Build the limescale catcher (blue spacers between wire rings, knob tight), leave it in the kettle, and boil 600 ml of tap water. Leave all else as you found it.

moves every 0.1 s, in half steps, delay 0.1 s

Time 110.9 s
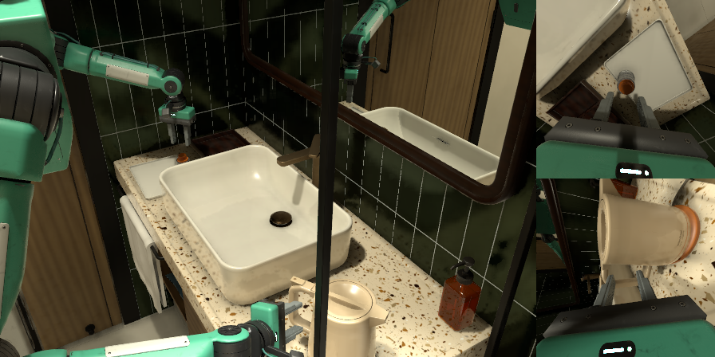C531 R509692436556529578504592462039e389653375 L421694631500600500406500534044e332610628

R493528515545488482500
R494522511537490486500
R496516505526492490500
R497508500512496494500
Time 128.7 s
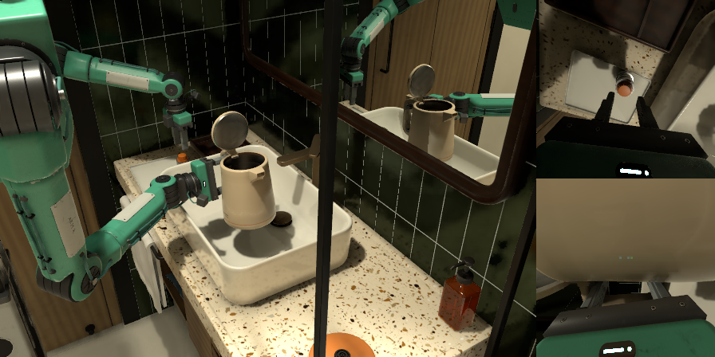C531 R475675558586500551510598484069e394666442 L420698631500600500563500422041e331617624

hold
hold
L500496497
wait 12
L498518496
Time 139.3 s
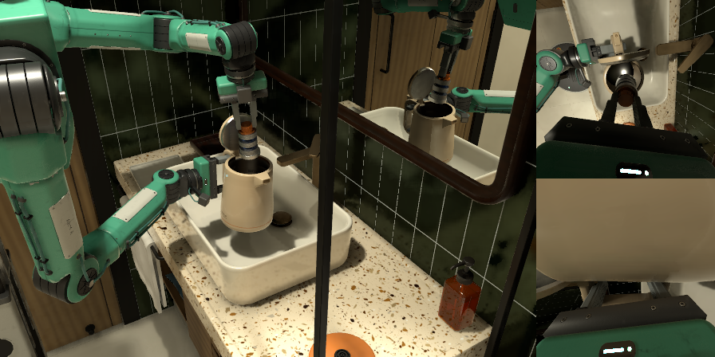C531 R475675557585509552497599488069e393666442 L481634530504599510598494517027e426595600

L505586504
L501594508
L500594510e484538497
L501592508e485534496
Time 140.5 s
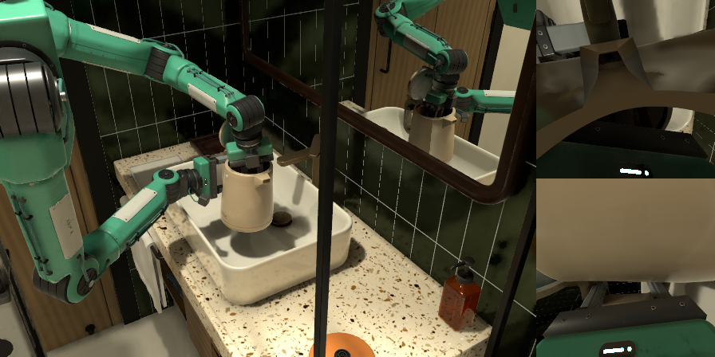C531 R475675557585509552496599488069e393666442 L483676534504599510598494518027e420612598

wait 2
L498500499
L498504499
hold
L498500496
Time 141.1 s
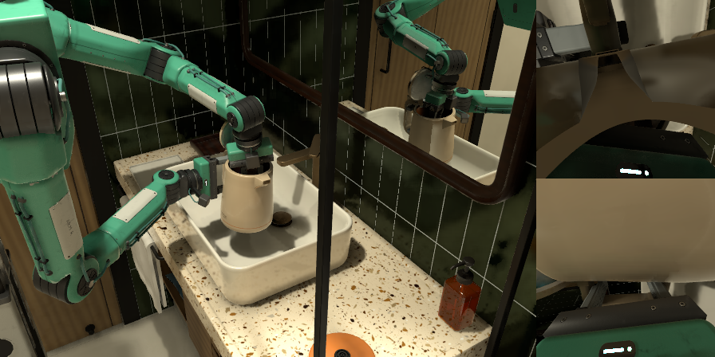C531 R475675557585509552496599489069e393666442 L484676534504599510598494518027e420612598

hold
hold
hold
hold
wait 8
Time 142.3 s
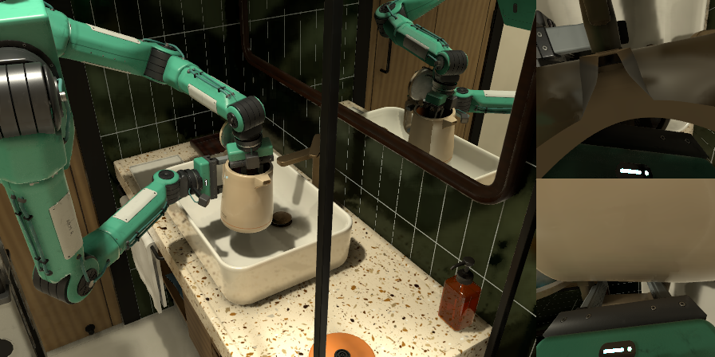C531 R475675557585509552496599489069e393666442 L484676534504599510598494518027e420612597

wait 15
L497496497500500500500
hold
hold
hold
hold
L497496497
hold
hold
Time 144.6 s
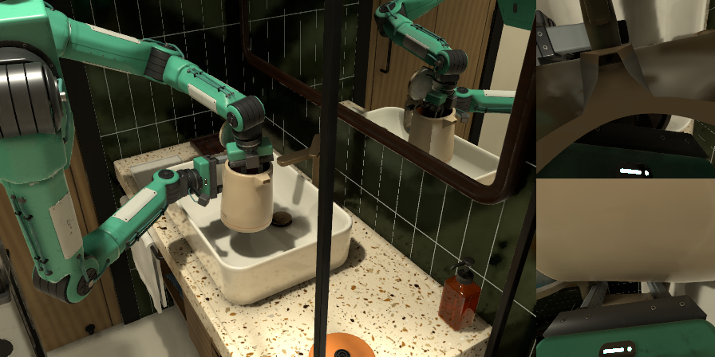C531 R475675557585509552496599488069e393666442 L483676534504599510598494518027e420612598

hold
L500498497500500500516
hold
hold
L497498497
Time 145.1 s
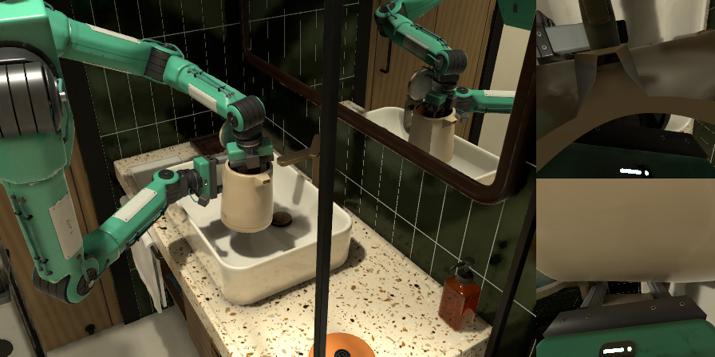C531 R475675557585509552496599488069e393666442 L484676534504599510598494518044e420612597

L495490496
L495464493
L496434489
L496406486
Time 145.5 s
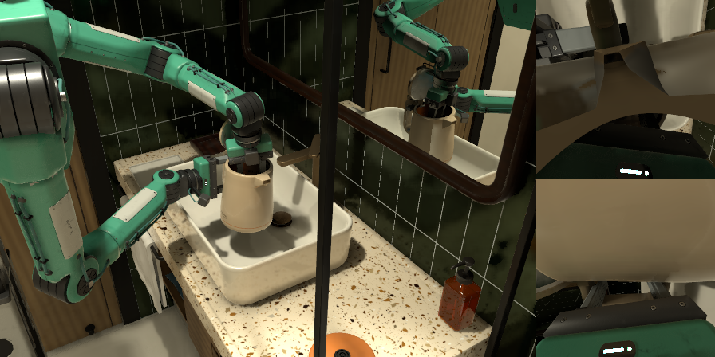C531 R475675557585510552496599488069e393666442 L483669533504599510598494518043e421610598

L500394487e523452503
L519394489e531446497
L543410494
L575442499
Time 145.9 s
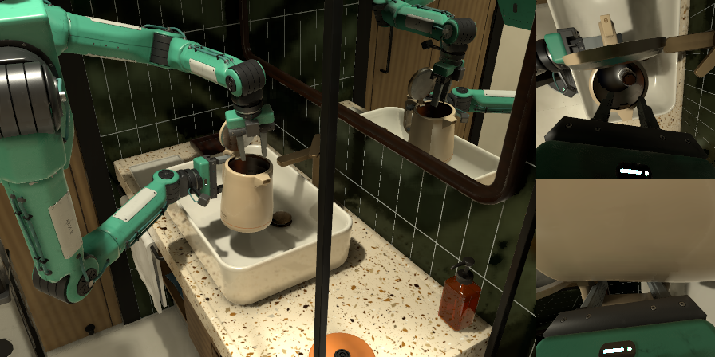C531 R475675557585509552496599488069e393666442 L487649532504599510598494517043e426600598

R496494499497498497500 L598470509502502501500
R489496501500490500500 L603488522503508505500
R481498505502480504500 L596494537508514509500e545460447
R472500506505470507500 L576504549510522516500
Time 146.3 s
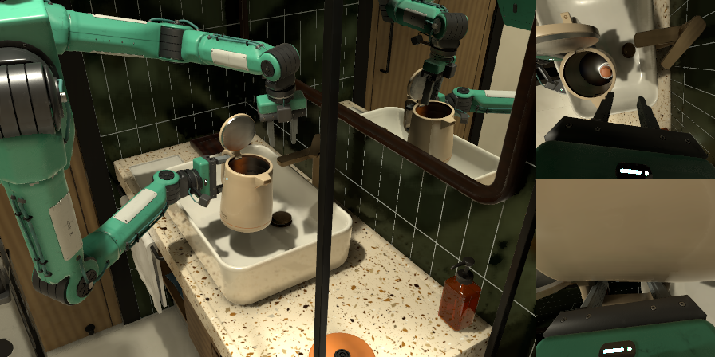C531 R474675558581511558494599490069e393666440 L508645536500599512599498512043e435593588

R468498508505466507500 L557510556512528517500
R467498506505464507500 L545516559512532520500
R467496509505466507500 L539516560512532520500
R467498506507466508500 L537514556512530520500
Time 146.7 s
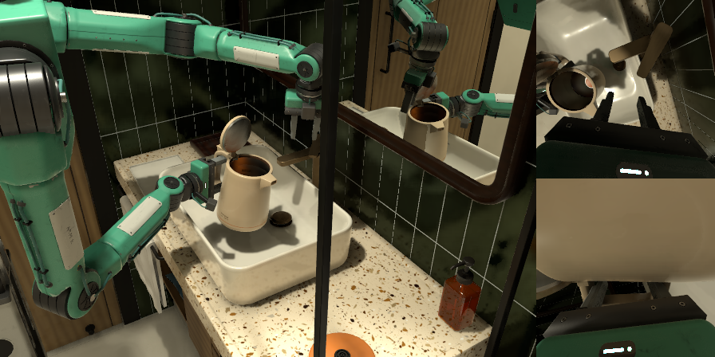C531 R467676560563512577488599495069e398667431 L519648548489597521599513491043e441588578

R467498506508466506500 L532512549512528517500
R469498506506466505500 L524510537510522513500
R469498506506464505500 L516504525507514508500
R472498506507464508500 L504500514
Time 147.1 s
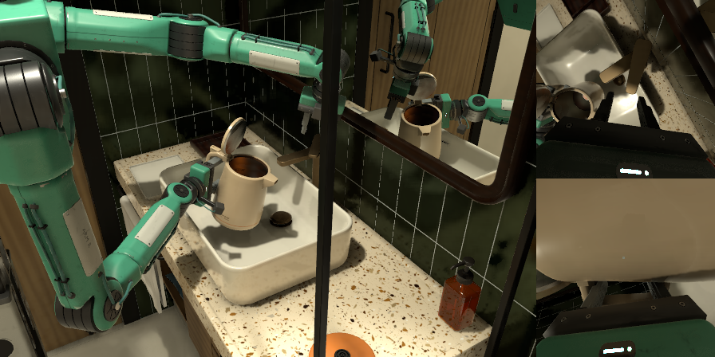C531 R461677562540510591481598498069e414667421 L525651556483594529594524477043e446587568

R474498507508466509500
R477498507508466509500 L494498501
R479498506507466511500
R489496507507468511500
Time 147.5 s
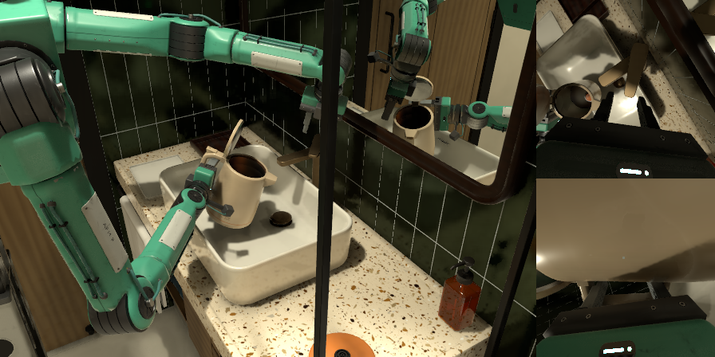C531 R456677564515506599470595498069e431663418 L526651557483594530594524477043e446587567

R498496509507470513500
R511498509506472515500e556480517
R522498508503478515500e545482521
R528498507500486513500e532486521
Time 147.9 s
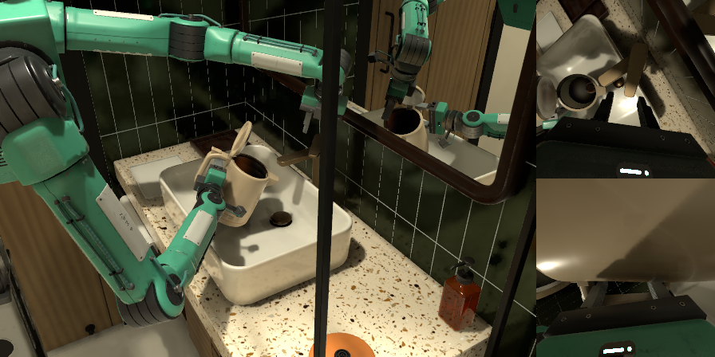C531 R457678566494502600457590496069e441659420 L526651557483594530594524477043e446587567

R525496504500492510500
hold
hold
hold
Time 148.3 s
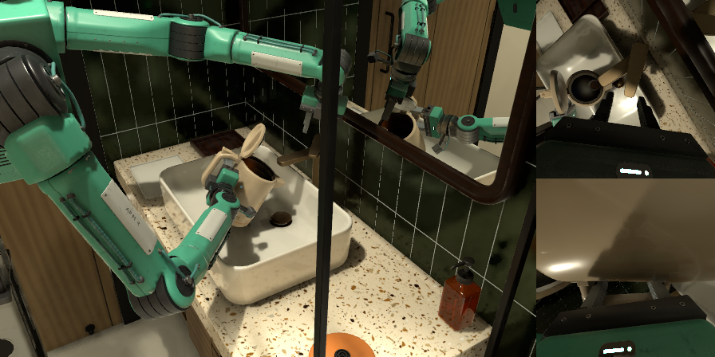C531 R461678566490502600452587493069e444658422 L526651557483594530594524477043e446586568

hold
hold
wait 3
L493496499
L492496501
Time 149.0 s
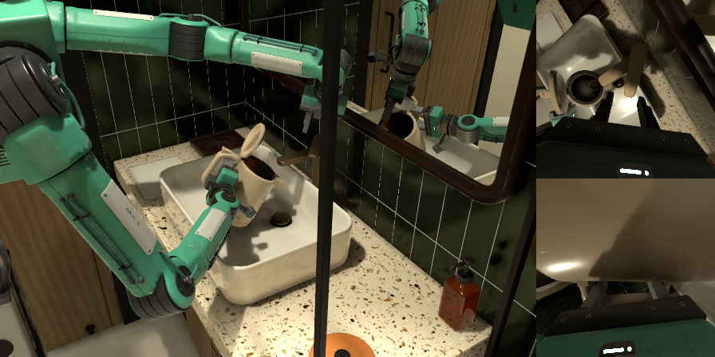C531 R461678566491502600452588493069e444658422 L526651557483594530594524477043e446586568

hold
hold
hold
hold
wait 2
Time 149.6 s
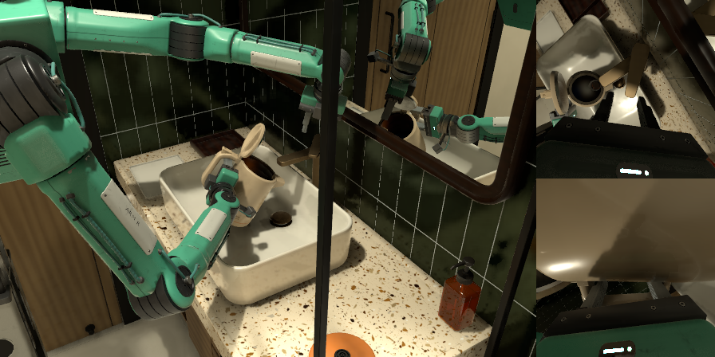C531 R461678566491502600452588494069e444658422 L525651557483594530594524477043e445587568

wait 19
R509490505 L494524498
R521488509 L494550498
R530484511 L494564498
R529488508 L496560499
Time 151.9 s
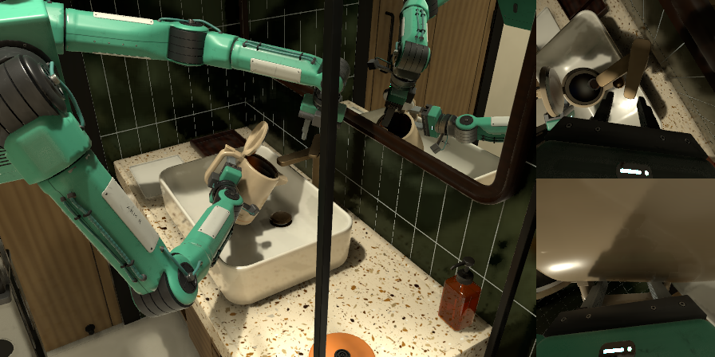C531 R464677568491502600452588493069e446657424 L525660557483594529594524477043e445591565

R527484509 L494550498
R524486509 L493536499501502498477
R524484509 L493516499
R524486509 L493504499500500500500
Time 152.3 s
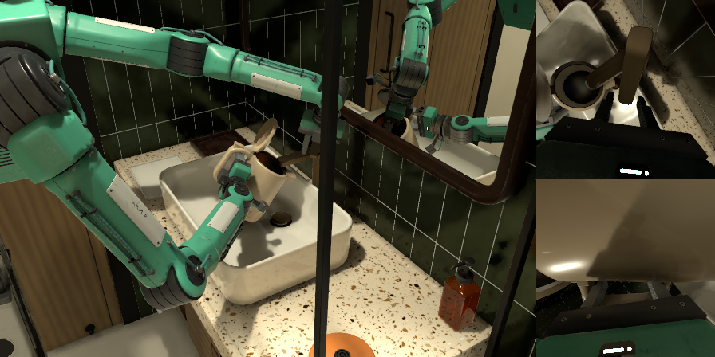C531 R471675570491502600452588493069e450655427 L525668557484594530594524476030e445595563

R513488506
hold
hold
hold
hold
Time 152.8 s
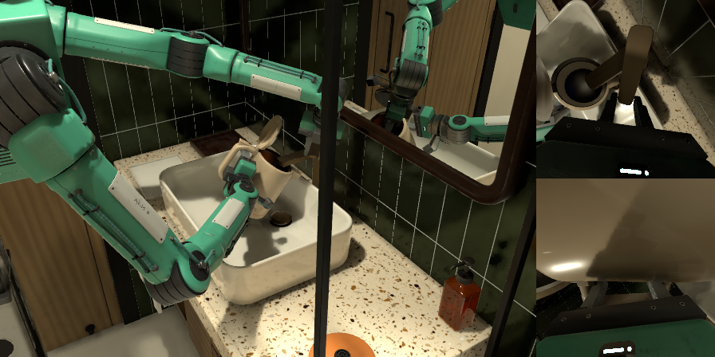C531 R473675571491502600452588494069e451655428 L525668557483594530594524477030e445595562

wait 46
L494488501496500502500
L496480502490500502500
L495472503486500504500
L496470505487500503500
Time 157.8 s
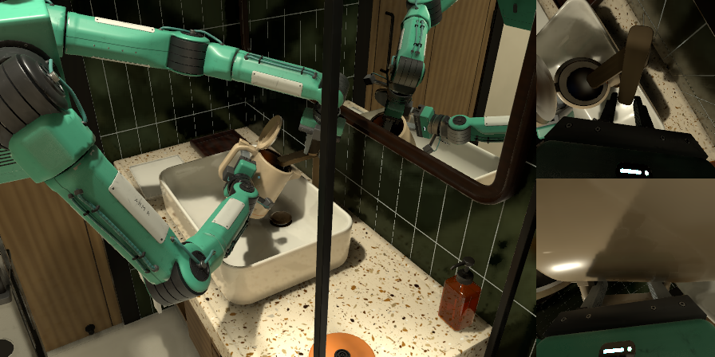C531 R473675571491502600452588494069e451655428 L525665557481595523594524475030e445594564

L497470507487500503500
L497472507489498501500
L495474509490498502500
L495476509493498502500
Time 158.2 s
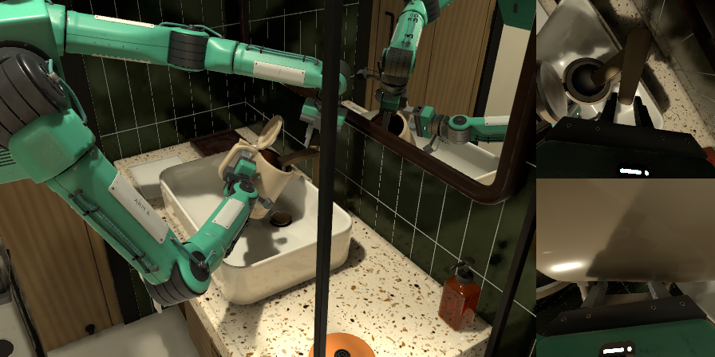C531 R473674571491502600452588494069e451655428 L525661558479597514593524472030e445592565

hold
hold
hold
hold
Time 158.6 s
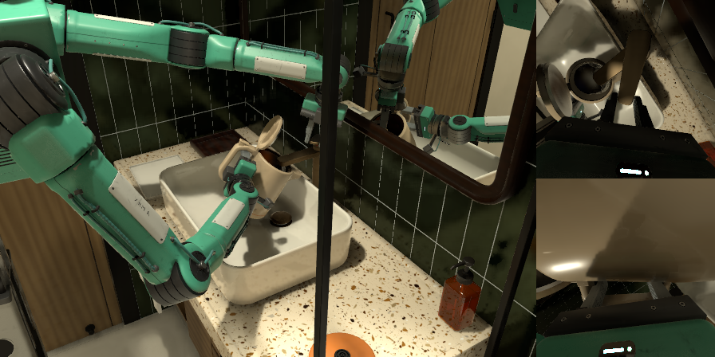C531 R473675571491502600452588494069e451655428 L526659558479597512593524471030e445591566

hold
hold
hold
hold
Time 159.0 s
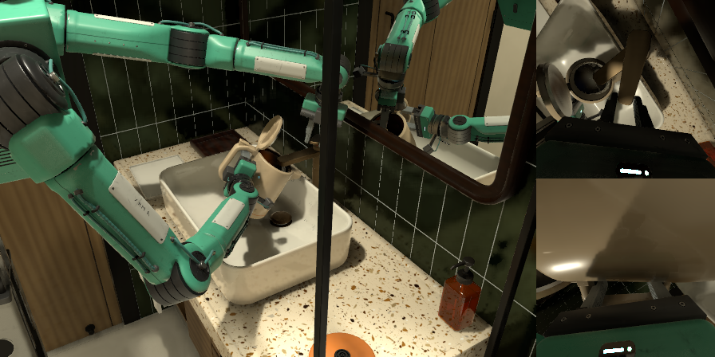C531 R473675571491502600452588494069e451655428 L526659558479597512593524471030e445591566

hold
hold
hold
hold
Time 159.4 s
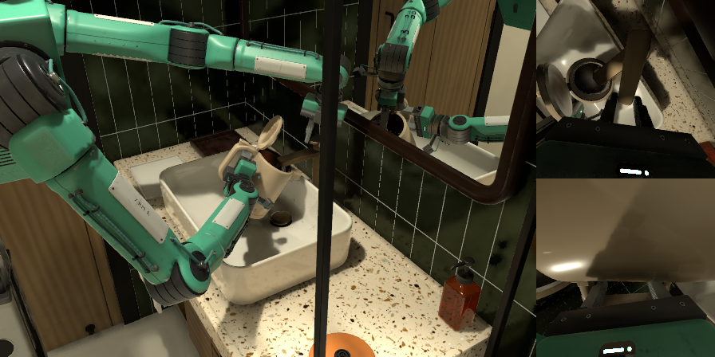C531 R473675571491502600452588494069e451655428 L526659558479597512593524471030e445591566

hold
hold
hold
hold
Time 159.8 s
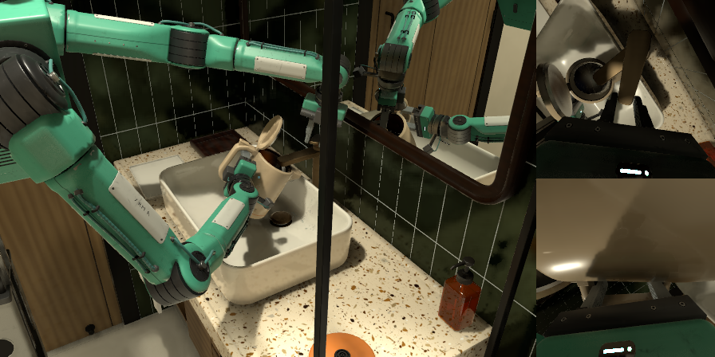C531 R473675571491502600452588494069e451655428 L526659558479597512593524471030e445591566

hold
hold
hold
hold
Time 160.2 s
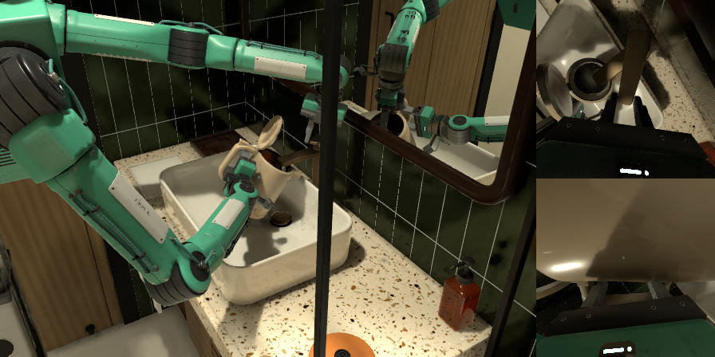C531 R473675571491502600452588494069e451655428 L526659558479597512593524471030e445591566

hold
hold
hold
hold
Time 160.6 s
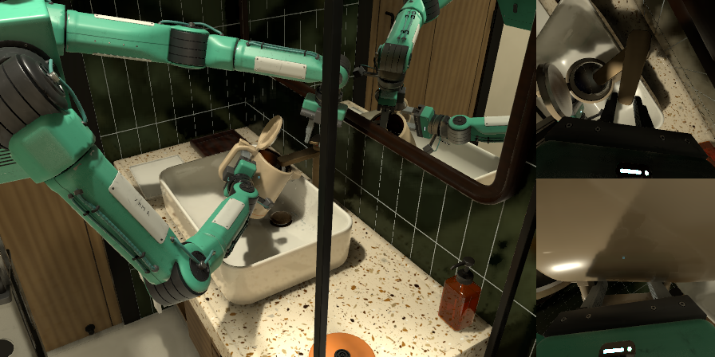C531 R473675571491502600452588494069e451655428 L526659558479597512593524471030e445591566

hold
hold
hold
hold
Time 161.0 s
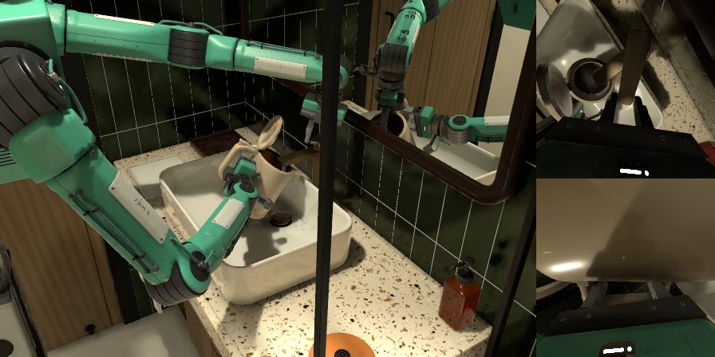C531 R473675571491502600452588494069e451655428 L526659558479597512593524471030e445591566

hold
hold
hold
hold
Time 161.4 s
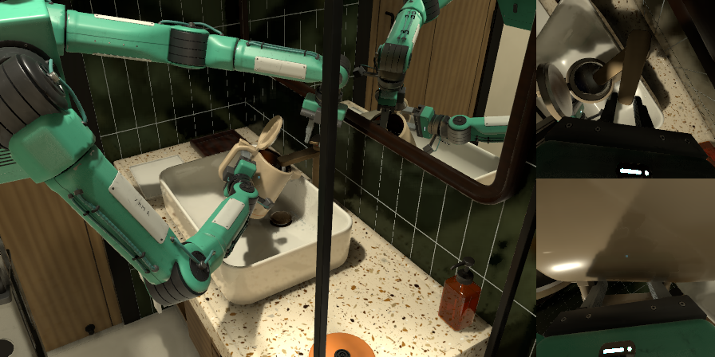C531 R473675571491502600452588494069e451655428 L526659558479597512593524471030e445591566

hold
hold
hold
hold
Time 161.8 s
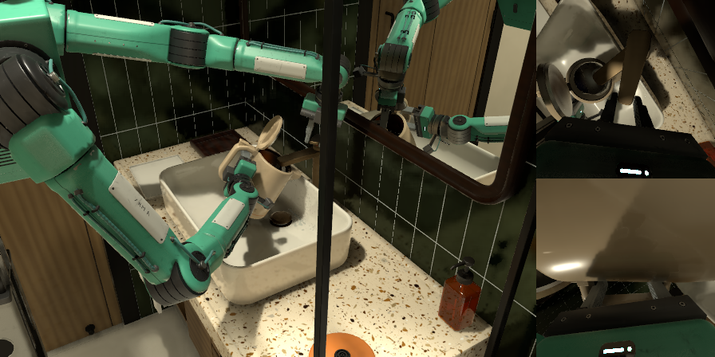C531 R473675571491502600452588494069e451655428 L526659558479597512593524471030e445591566

hold
hold
hold
hold
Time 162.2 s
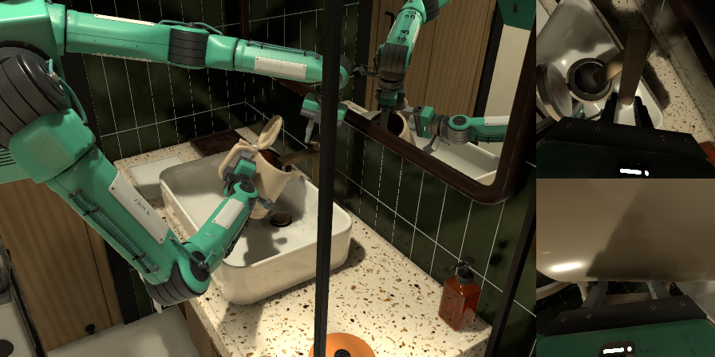C531 R473675571491502600452588494069e451655428 L526659558479597512593524471030e445591566

hold
hold
L495496503
hold
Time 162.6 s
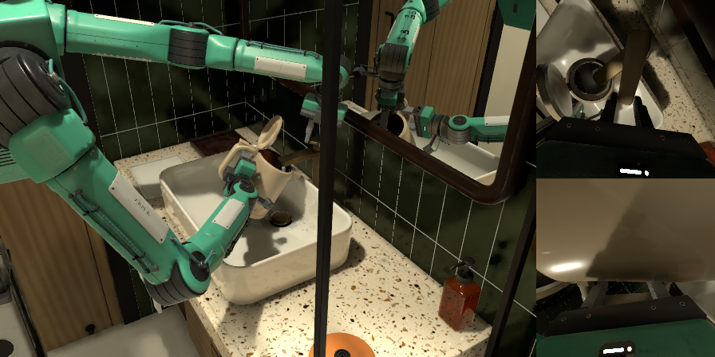C531 R473675571491502600452588494069e451655428 L526659558479597512593524471030e445591566

hold
hold
hold
hold
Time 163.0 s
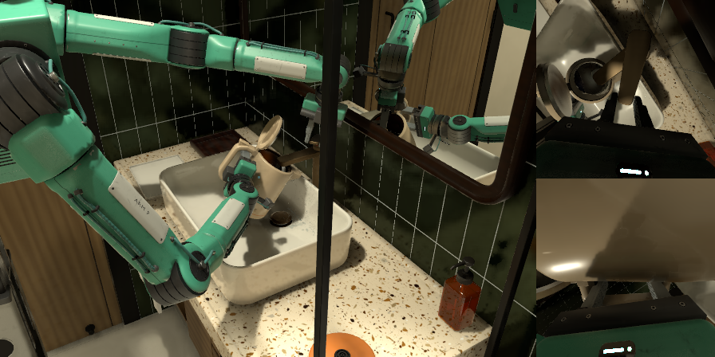C531 R473675571491502600452588494069e451655428 L526659558479597512593524471030e445591565

hold
hold
hold
hold
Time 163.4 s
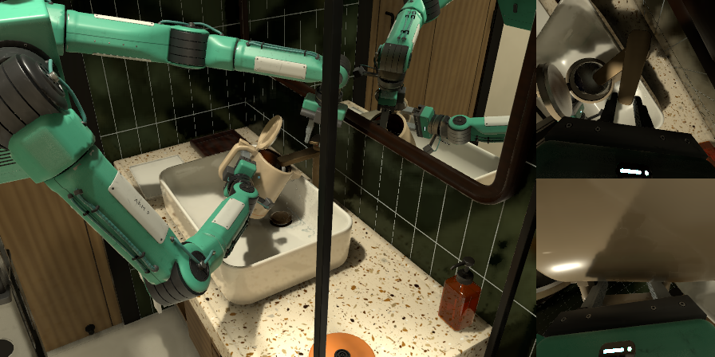C531 R473675571491502600452588494069e451655428 L526659558479597512593524471030e445591565

hold
hold
hold
hold
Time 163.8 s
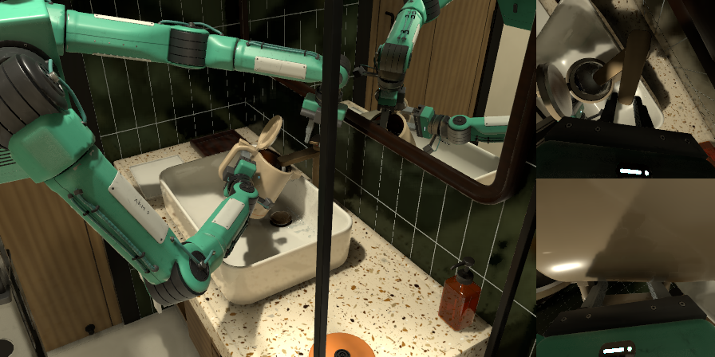C531 R473675571491502600452588494069e451655428 L526659558479597512593524471030e445591565

hold
hold
hold
hold
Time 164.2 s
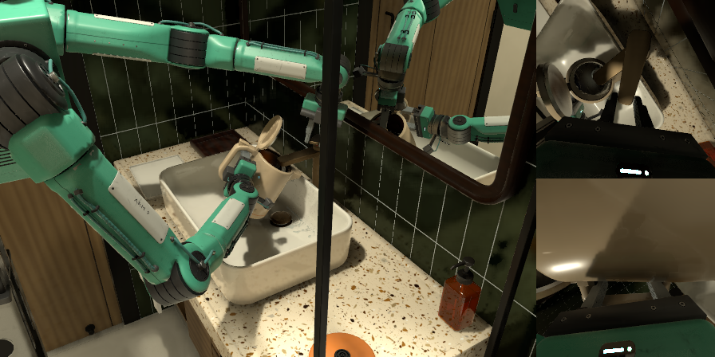C531 R473675571491502600452588494069e451655428 L526659558479597512593524471030e445591565

hold
hold
hold
hold
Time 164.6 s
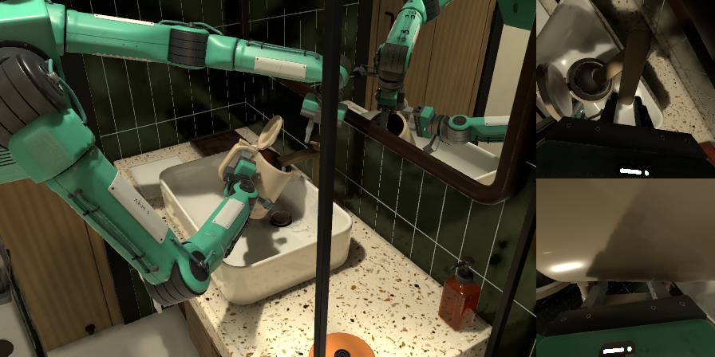C531 R473675571491502600452588494069e451655428 L526659558479597512593524471030e445591565

hold
hold
hold
hold
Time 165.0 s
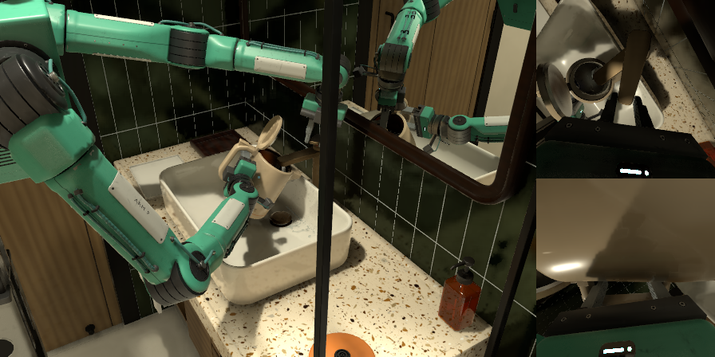C531 R473675571491502600452588494069e451655428 L526659558479597512593524471030e445591565

hold
hold
hold
hold
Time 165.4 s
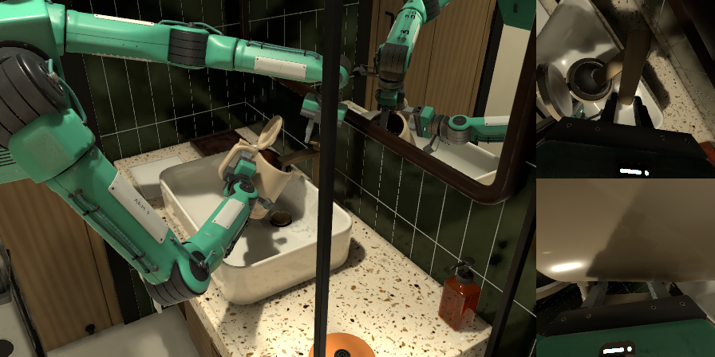C531 R473675571491502600452588494069e451655428 L526659558479597512593524471030e445591565

hold
hold
hold
hold
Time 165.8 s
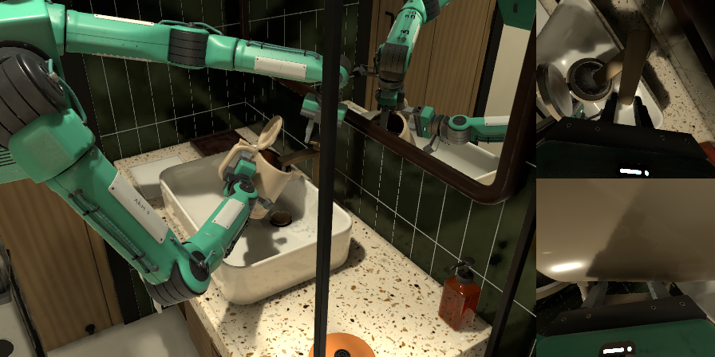C531 R473675571491502600452587493069e451655428 L526659558479597512593524471030e445591565

hold
hold
L495498503
L494506501507498498500
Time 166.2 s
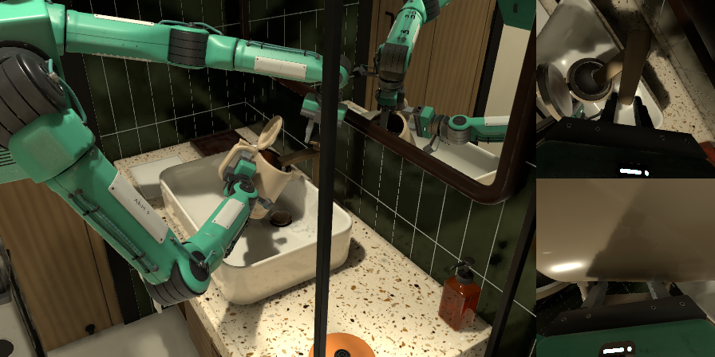C531 R473675571491502600452587494069e451655428 L526659558479597512593524471030e445591565

L493516497514498496500e504502485
L493526497518498494500
L493526497517498495500
L493526497515498497500
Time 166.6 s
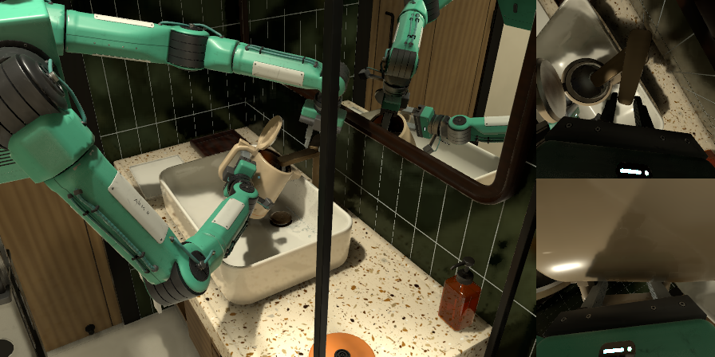C531 R473675571491502600452587494069e451655428 L525664557482596522594524474030e445592565

L494524498515500497500
L494520498513500497500
L493516499510500498500
hold
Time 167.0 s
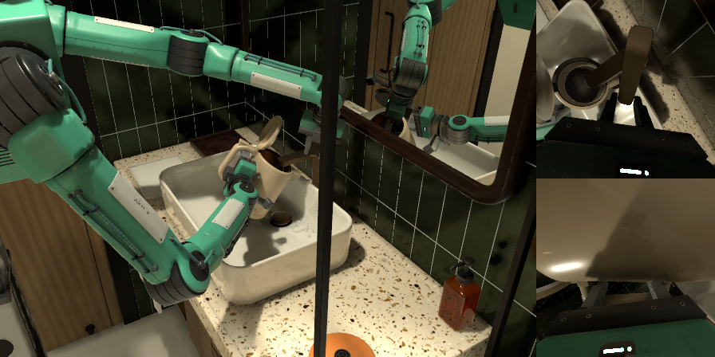C531 R473675571491502600452587493069e451655428 L525668557484594531595523477030e445595563

L493504499
hold
hold
hold
